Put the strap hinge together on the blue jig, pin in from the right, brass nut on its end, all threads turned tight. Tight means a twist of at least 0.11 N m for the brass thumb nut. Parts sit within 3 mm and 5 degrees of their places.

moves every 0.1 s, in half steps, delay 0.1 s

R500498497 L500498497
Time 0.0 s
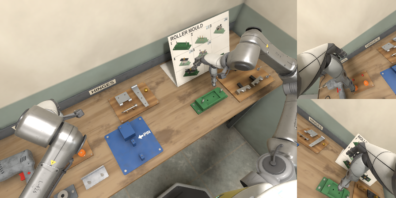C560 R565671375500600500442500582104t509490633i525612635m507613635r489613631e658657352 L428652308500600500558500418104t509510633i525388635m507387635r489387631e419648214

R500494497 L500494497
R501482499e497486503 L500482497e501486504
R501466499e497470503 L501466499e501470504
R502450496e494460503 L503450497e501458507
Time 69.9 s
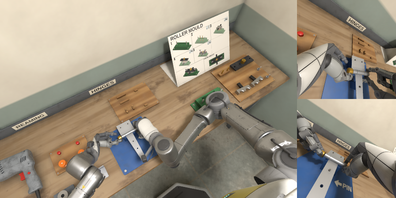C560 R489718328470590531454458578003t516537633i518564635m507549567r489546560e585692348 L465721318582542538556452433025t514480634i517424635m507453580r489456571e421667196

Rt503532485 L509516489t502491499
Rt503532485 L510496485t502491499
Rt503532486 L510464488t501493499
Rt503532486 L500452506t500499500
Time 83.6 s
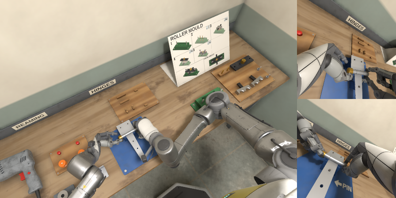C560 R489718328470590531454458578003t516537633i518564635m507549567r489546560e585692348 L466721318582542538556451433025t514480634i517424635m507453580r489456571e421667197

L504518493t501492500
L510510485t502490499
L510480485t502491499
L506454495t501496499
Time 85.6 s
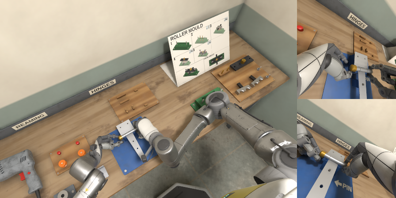C560 R489718328470590531454458578003t516537633i518564635m507549567r489546560e585692348 L467724316582542538556452433018t515472634i517424635m507453580r489456571e422671195

Rt505524490i504476489 L501496499
Rt502509497i501491497 L506484495499500499500
Rt500499500i501500500 L510472490494502497500t500501500e490464510
Ri501501500 L510474493485506492500
Ri501501500 L506484500475508488500
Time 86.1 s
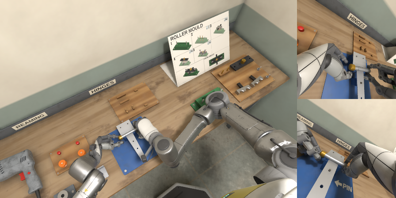C560 R489718328470590531454458578005t516536633i517565635m507549567r489546560e585692348 L467722315583542537555450433020t515474634i517424635m507453580r489456571e421668195

Rt500500499 L501492504469510485500
Rt500498500i500502500 L501496504468512483500
Rt499494500i499506500m500499504r500499503 L501496504467512482500
Rt499493500m500498507r500498506 L501496504467512482500
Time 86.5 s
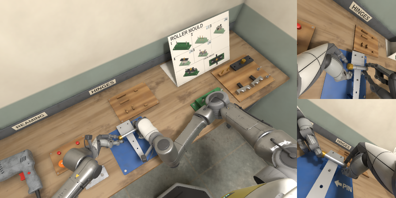C560 R489718328470590531454458578008t516534633i518567635m507549567r489546560e585692348 L468720315589538524544432442020t514475634i517424635m507453580r489456571e418654205

Rt499496500i499504500m500499509r500498508 L503498506467514482500
Ri499501500m500499508r500498507 L503500506468514483500
Rt500501501r500499505 L504498504469512485500
L504498504471510486500
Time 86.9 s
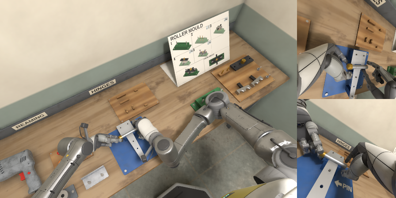C560 R489718328470590531454458578016t515528633i517573635m507547577r489544568e585692348 L468720316596528508529415457020t514475634i517424635m507453580r489456571e419654215

Rm500501502 L504500502481508491500
Rr500500501 L501498501492504497500
L501498499
L503498500500500500500
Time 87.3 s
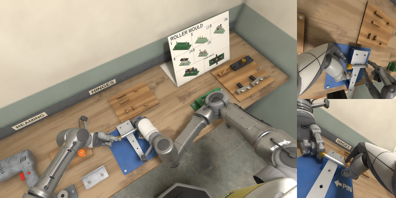C560 R489718329470590531454458578015t515529634i516573635m507547580r489543571e585692348 L468719316598522499520407468020t514475634i517424635m507453580r489456571e421656222

hold
hold
hold
R501498499503500494500
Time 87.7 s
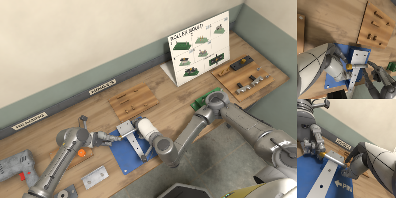C560 R489718328470590531454458578015t515529634i516573635m507547580r489543571e585692348 L468719316598521499520407468020t514475634i517424635m507453580r489456571e421656223

R502496496506500489500 L501496501
R500496494508500488500
R500496497506502492500
L501498501
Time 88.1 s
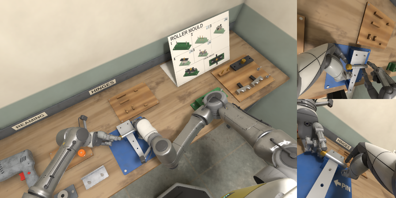C560 R489718328475591534451458577015t515529634i516573635m507547580r489543571e582691347 L468719316598521499520407468020t514475634i517424635m507453580r489456571e421656223

R501498499501500499500
hold
hold
Rt501502500i500499500 L501498499
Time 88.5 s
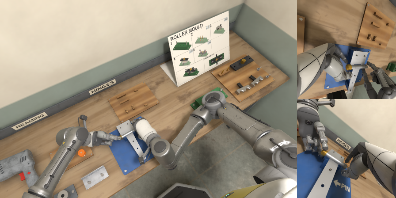C560 R489718328477591535451458576015t515529634i516573635m507547580r489543571e580690347 L468719317598521499520407468020t514475634i517424635m507453580r489456571e421656223

Rt501505500i500496500
Rt501505500i500495500
Rt501505500i500495500 L501496501
Rt501505500i500495500
Rt500502500i500495500 L503498500
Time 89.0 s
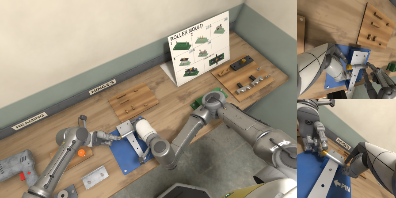C560 R489718328477591535451458576008t516534634i517568635m507547580r489543571e580690347 L467719317598521499520407468020t514475634i517424635m507453580r489456571e421656223

Rt500499500i501495500
Rt501513496i502488496m500500499r500500499
Rt503526490i504477490m500500496r500500497
Rt504536483i506468483
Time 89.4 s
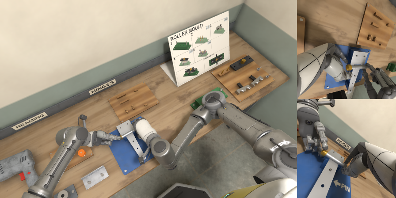C560 R489718328477591535451458576004t516535634i517564636m507547580r489543571e580690347 L467719317598521499520407468020t514475634i517424635m507453580r489456571e421656223

Rt504535484i506469484m500500497r500500497 Lt500498500
Rt504535484i506469484m500500497r500500497 L503498497t501495500i500504500
Rt504534485i506468484m500500497r500500497
Rt504534485m500500497r500500497 Lt501496500i500504500
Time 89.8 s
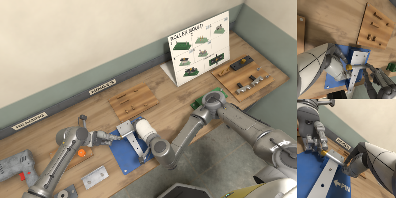C560 R489718328477591535451458576003t516537634i518564635m507548575r489543567e580690347 L467719317598521499520407468016t515472634i517425635m507453580r489456571e421656223

Rt504534484m500500497r500501497 Lt501496500i500504500
Rt504534484m500500497r500501497 Li500504500
Rt504534484m500500497r500501497 L501498499501498501500t501497500i500505500
Rt504534484m500500497r500501498 L503496497507498504500t500501500i500505500
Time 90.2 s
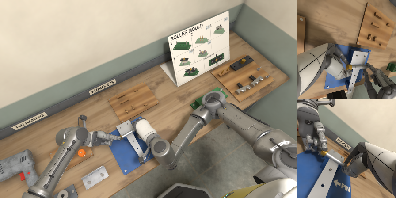C560 R489718328477591535451458576003t516537634i517564635m507548571r489544563e580690347 L467719317598522499520407468010t516468634i517430635m507453580r489456571e421656223

Rt504534484m500500497 L503496497515500510500i500505500
Rt504534485m500501498r500502499 L503496497522500515500t500495499i500505499
Rt504534485 L503494497528500518500t502481494i503518493m500500497r500500498
Rt504534484 L504494496529500519500t503469488i505529486r500500497e494488473
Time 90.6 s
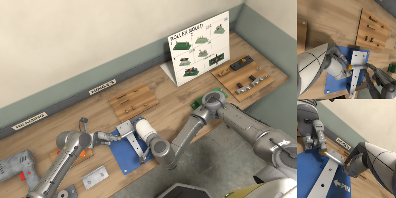C560 R489718328477591535451458576003t516537634i517564635m507548568r489546561e580690347 L467719317596529503528414458008t516467634i517433636m507453580r489456571e420655219

Rt504534484 L504494496530500521500t503467486i506533484m500500496r500500497
Rt504534484 L503494497532500519500t503468487m500500497r500500497
Rt504534484 L503494497531500518500t503468487m500500497r500500497
Rt504534484 L503494497528498515500t503468487m500500497r500500497
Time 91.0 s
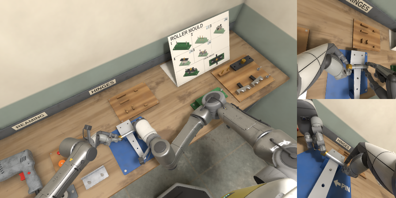C560 R489718328477591535451458576003t516537634i517564635m507549568r489547561e580690347 L467719316590542510539430440005t516465634i517434635m507452576r489456567e418652212

Rt504534484 L504494499522498512500t504468486m500500497r500499497
Rt504534484 L504496499512500508500t503468486m500500497r500499497
Rt504534484 Lt503469486m500500497r500499497
Rt504534484 Lt503469486m500500497r500499497
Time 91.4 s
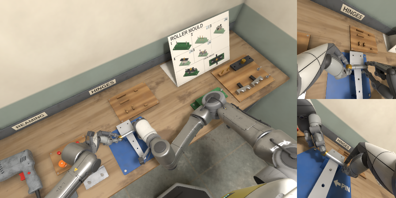C560 R489718328477591536451458576003t516537634i517564635m507549568r489547561e580690347 L468718316587547516544441432005t516464634i518434635m507452572r489455563e418653207

Rt504534484 Lt503469487m500500497
Rt504534484 L503500497501500501500t503469487m500499497r500499498
Rt504534484 L503500497511500506500t503469487r500499499
Rt504534484 L503498497519500512500t503469486
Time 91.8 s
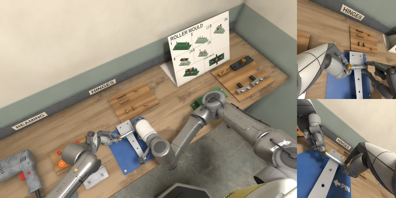C560 R489718328477591535451458576003t516537634i517564635m507549568r489547561e580690347 L468718316586547517545442432005t516464634i518434635m507452568r489454560e418653207

Rt504534484 L504498496522500515500t503469487
Rt504534484 L504498496524500514500t503469487
Rt504534484 L503500497515500508500t503470487i506533484
Rt504534484 Lt503470487
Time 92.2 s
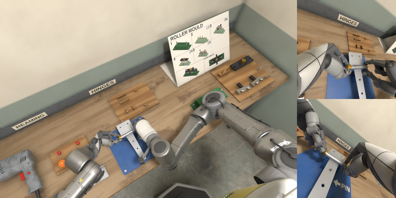C560 R489718328477591536451458576003t516537634i517564635m507549568r489547561e580690347 L468718316582552524549458424005t516464633i518434635m507451568r489454560e418657202

Rt504534484 L501502499501500501500t503470487
Rt504534484 Lt503469487
Rt504534484 Lt503469487
Rt504534484 L501502499501500501500t503470487
Rt504534484 L503502497507500504500t503470487
Rt504534484 L503502497512498508500t503470487e505524487
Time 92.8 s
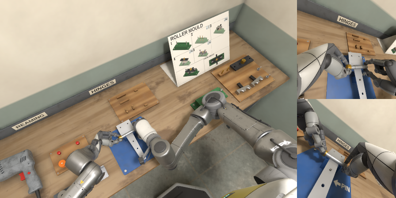C560 R489718328477591536451457576003t516537634i517564635m507549568r489547561e580690347 L468718316581553524549459423005t516464633i517434635m507451568r489454560e419658201

Rt504534484 L502502496518498511500t503470487
Rt504534484 L503502494521500513500t503470487
Rt504534484 L503502497521500513500t503470487
Rt504535484 L503502497517498512500t503470487i507533483
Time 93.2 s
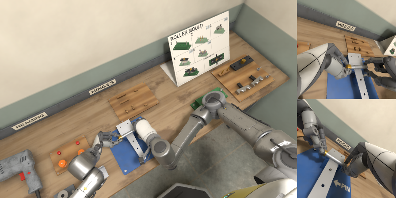C560 R489718328477590536451457576004t516537634i517564635m507549568r489547561e580690347 L468718316578555530552472419005t516464633i517434635m507451568r489454560e420664196

Rt504535484 Lt503470487
Rt504535484 L500504500504500502500t502470487
Rt504535484 Lt502471487i507534483
Rt504535484 Lt502470487
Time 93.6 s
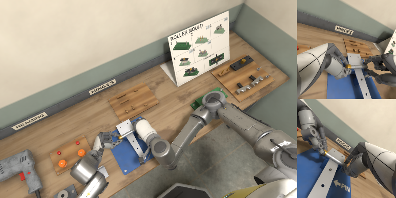C560 R489718328477590536451457576004t516536634i517564635m507549568r489547561e580690347 L468718316575556535553480418005t516463633i517434635m507451568r489454560e422669193

Rt503527489i504476489 Lt501477491i505526489
Rt501509497i501491497 Lt500492498i501509497
Rt500499500i499500500 Lt500501500i500499500
Ri496500500
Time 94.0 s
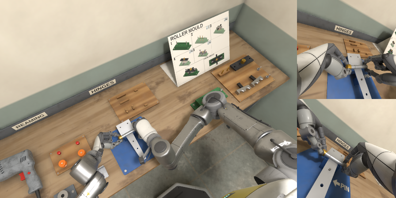C560 R489718328477590536452457576004t516536634i522564636m507549568r489547561e581690347 L468718316575556535553480417006t516464633i517434635m507451568r489454560e422669193

Ri499501500
Rt500500499 Lt500500499i500500499
Rt500498499i499502499 Lt500501500i500497500
Rt499493499i498507499m500499503r500499503 Lt499506500i500493500m500501503r500501503
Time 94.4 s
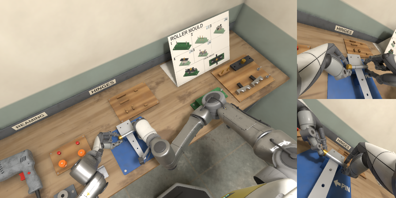C560 R489718328477591535451458576007t516534634i518566636m507549568r489547561e580690347 L468718316575556535553480417009t516467634i517432635m507451568r489454560e422670193

Rt499492500i498510499m500498505r500498506 Lt499509500i500491500m500501505r500501506
Rt499495501i499506501m499499508r500497507 Lt499508500i500494500m500501508r500501506
Rt500499501i500501501r500498507 Lt499504500m500501508r500501506
Rm499501504 Lm500500506r500501505
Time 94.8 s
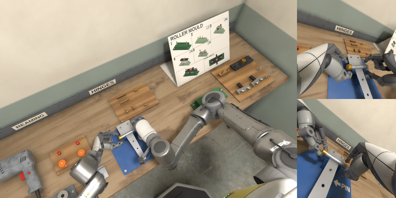C560 R489718328477591535451458576018t515527634i516575635m507547573r489544566e580690347 L468719316575556535553480418021t514475633i517423635m507453573r489455565e422670193

R506498500m500500502r500500503 Lt500499501i500501500m500501503r500501504
R508496503m500500502 L500496497m500500502
R512494508m500500502 L496492493m500500502r500501501
R522488515m500500502 L488486490
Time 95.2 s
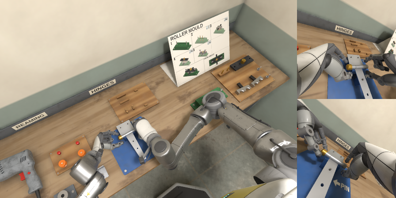C560 R489718328477591535451458576017t515527634i516574636m507547577r489543571e581690347 L467718316575556535553480418021t514475634i517423635m507454579r489456571e422670192

R530480527m500500502e535482522 L479480484
R534464545m500500502e543466531 L473468476
R533450559e550456536 L467458468
R532440569e553450536 L462446459
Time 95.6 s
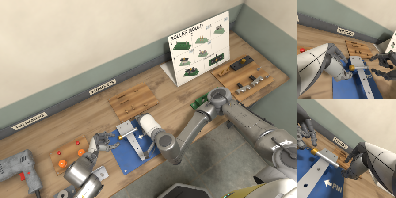C560 R494714334477591535451458576017t515527634i516574636m507547579r489543571e588687352 L463714312575556535553481418020t514475634i517423635m507453580r489457571e420663189

R527440570e551448534 L458436452
R521452554 L458434452
R513468534 L463440455
R507484516 L476456468
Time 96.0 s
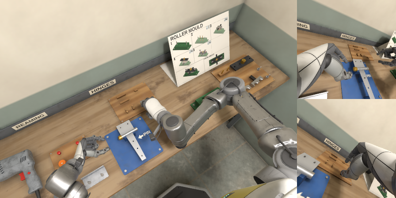C560 R499702348477591535451458576017t515527634i516574636m507547580r489543571e598677358 L454702303575556535553481418020t514475634i517423635m507453580r489457571e420642180

R504494504 L487472480
L495488491
hold
hold
